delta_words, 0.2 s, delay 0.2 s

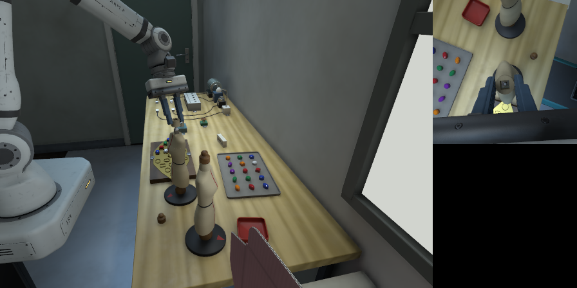R -119 278 680, 24 90 -36, -84 0 -55, 25. Base. Camera 562, 1 47 88, 100 -1 0

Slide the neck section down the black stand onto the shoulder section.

R down 21 tipaway 0 close 10
